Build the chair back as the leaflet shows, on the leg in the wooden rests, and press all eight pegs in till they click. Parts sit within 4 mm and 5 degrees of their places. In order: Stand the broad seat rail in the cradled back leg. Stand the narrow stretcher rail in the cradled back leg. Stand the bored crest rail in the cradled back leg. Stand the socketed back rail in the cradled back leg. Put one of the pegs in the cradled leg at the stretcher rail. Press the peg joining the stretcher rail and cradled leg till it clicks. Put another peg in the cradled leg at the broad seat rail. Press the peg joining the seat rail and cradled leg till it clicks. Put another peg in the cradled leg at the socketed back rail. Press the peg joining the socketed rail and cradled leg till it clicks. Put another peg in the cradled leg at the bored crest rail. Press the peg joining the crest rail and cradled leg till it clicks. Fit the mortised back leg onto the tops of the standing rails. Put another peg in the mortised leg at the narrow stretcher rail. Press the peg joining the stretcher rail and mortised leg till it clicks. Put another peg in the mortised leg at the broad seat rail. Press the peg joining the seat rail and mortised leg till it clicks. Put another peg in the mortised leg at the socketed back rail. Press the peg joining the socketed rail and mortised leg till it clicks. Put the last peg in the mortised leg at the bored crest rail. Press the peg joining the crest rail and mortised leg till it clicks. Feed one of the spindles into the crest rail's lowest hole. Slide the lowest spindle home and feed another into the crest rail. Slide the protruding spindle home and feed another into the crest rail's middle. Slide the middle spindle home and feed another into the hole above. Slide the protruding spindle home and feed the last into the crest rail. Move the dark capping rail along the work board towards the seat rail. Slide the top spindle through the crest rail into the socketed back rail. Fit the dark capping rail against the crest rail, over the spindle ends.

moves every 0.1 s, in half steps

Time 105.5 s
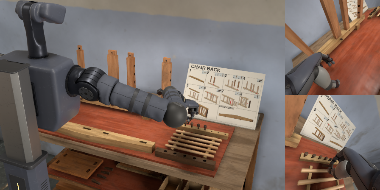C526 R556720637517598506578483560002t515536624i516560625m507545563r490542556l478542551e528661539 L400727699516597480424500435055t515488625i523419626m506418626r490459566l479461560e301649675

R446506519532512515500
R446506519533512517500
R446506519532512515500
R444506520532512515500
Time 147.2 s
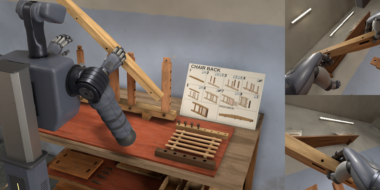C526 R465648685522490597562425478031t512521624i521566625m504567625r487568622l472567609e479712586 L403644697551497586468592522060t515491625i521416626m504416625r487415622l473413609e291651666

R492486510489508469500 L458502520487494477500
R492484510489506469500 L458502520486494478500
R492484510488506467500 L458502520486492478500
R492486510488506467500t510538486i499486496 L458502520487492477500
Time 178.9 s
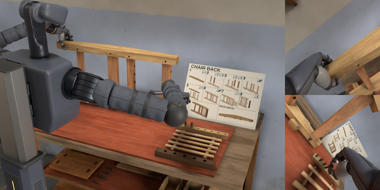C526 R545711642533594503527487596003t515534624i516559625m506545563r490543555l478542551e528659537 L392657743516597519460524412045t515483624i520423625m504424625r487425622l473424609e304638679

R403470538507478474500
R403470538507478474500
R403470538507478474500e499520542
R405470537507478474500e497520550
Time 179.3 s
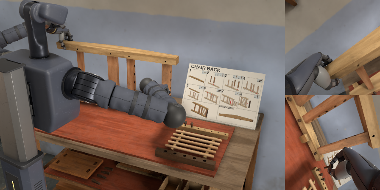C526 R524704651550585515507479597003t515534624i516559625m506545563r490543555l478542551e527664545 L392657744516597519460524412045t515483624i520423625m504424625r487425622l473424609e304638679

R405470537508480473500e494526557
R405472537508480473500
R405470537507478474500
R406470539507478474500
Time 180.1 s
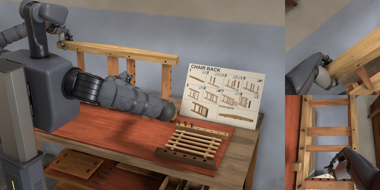C526 R483689669570557544465474590003t515534624i516559625m506545563r490543555l478542551e520674575 L392657744516597519460524412045t515483624i520423625m504424625r488425622l472423609e304639679

R407470538507478474500e464506579
R407470538507478474500e460500577 Ll501502500
R407472538508478473500e458496574
R409472536508478473500e457490572
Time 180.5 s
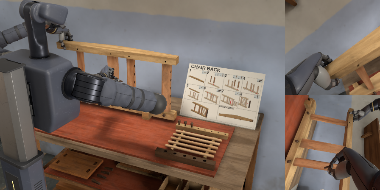C526 R463682678572539558446478581003t515534624i516559625m506545563r490543555l478542551e511675592 L392657744516597519460524412045t515483624i520423625m504424625r488425622l473423609e304638679

R409472536507478474500e455486570
R409470536507478474500e453482567
R409470536508478473500e453476563
R409470536508478473500e451474559
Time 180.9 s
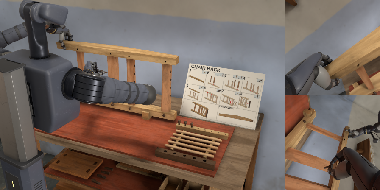C526 R442675687567521571430487570003t515534624i516559625m506545563r490543555l478542551e501671607 L392657744516597519460524412045t515483624i520423625m504424625r488425622l473424609e304639679

R409472536507478474500e450472555
R409472536507478474500e448470551
R410470538508478476500e449470546
R410470538507478474500e448486537
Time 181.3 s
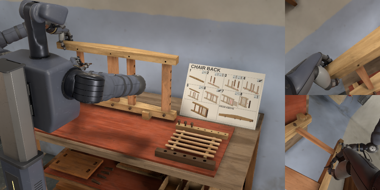C526 R422668696558504581418499558003t515534624i516559625m506545563r490543555l478542551e489664619 L392657744516597519460524412045t515483624i520423625m504424625r488425622l473424609e304639679

R412470537507478474500t502512497i502488496e447500528
R412472537507476474500e444502525
R425472543506478477500e453488524
R458480556506484484500e470476520
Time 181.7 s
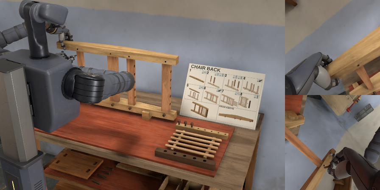C526 R402661705543490589412514545003t516534624i516559625m506545563r490543555l478542551e477663625 L392657744516597519460524412045t515483624i520423625m504424625r488425622l473424609e304639679

R490488564503490491500
R510496551
R514498532
hold
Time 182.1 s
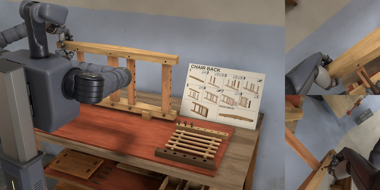C526 R401660716539487591410517541003t516534625i516559625m506545563r490543555l478542551e475659627 L392657744516597519460524412045t515483624i520423625m504424625r488425622l473424609e304639679

R505500504
hold
hold
hold
hold
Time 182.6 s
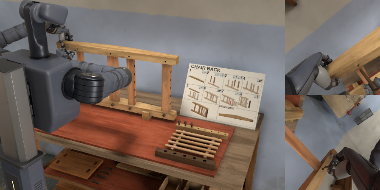C526 R402660717539487591410517541003t516534625i516559625m506545563r490543555l478542551e475659627 L392657744516597519460524412045t515483624i520423625m504424625r488425622l473424609e304639679

R504498502
R507496507
R508496509
R507498507
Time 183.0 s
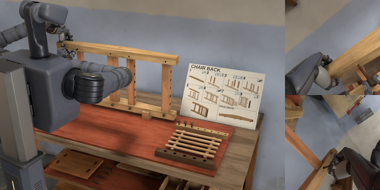C526 R403659718539487591410517541003t516534625i516559625m506545563r490543555l478542551e476659627 L392657744516597519460524412045t515483624i520423625m504424625r488425622l473424609e304639679

R506500508
R504500509
R503500508
R503500505
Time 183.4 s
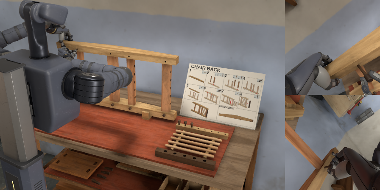C526 R404659720539487591410517541003t516534625i516559625m506545563r490543555l478542551e476659627 L392657744516597519460524412045t515483624i520423625m504424625r488425622l473424609e304639679

R502500503
hold
hold
hold
R502500503t501515495i502485495
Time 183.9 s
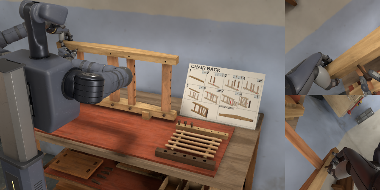C526 R404659721539487591410517541003t516534625i516559625m506545563r490543555l478542551e476659627 L392657744516597519460524412045t515483624i520423625m504424625r488425622l473424609e304639679

R504500507t501516494i502484494
R507500510
R505500511
R505500511
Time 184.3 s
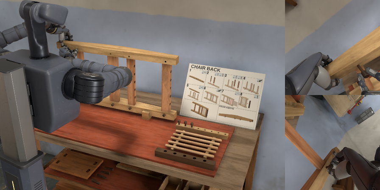C526 R405659723539487591410517541002t515535624i516559625m507545563r490543555l478542551e476659627 L392657744516597519460524412045t515483624i520422625m504424625r488425622l473424609e304639679

R508498512
R509498513
R510500515
hold
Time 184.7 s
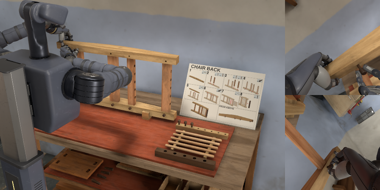C526 R406659725539487591410517541002t515535624i516559625m507545563r490543555l478542551e475658628 L392657744516597519460524412045t515483624i520422625m504423626r488424622l473423609e304639679

hold
Lt501463488i500520496m501512496l499502500
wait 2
R504500502t502514496i502486495 Ll500503500
R500500500t502510497i502490497 Lt501462488m500513497r500507498
Rt500504499i500496499
Rt500499500i500501500 Li500520496
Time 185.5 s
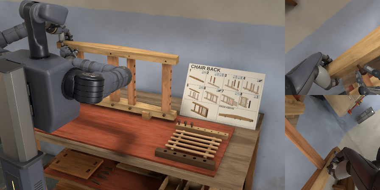C526 R406659724539487591410517541004t515534624i516559625m507545563r490543555l478542551e475659628 L392657744516597519460524412045t515483624i520422625m504424625r487424622l472424609e304639679

Rt500498500i500502500
Rt500497500i500503500
Rt500497500i499504500
Lt502463489i500519497m501512497r500506499
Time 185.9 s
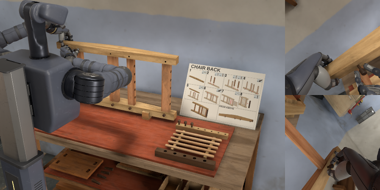C526 R406659725539487591410517541009t515530624i515563625m507545563r490543555l478542551e475659628 L392657744516597519460524412045t515483624i521422625m504424625r487425621l472424609e304639679

Rm500499504r500498504l500498503
Rt500499500i500501500l500499503
Rm500499508r500498507l501498506 Lt501464489i500518496m501511497l501503500
R499500496m500500505r500500504l501500504
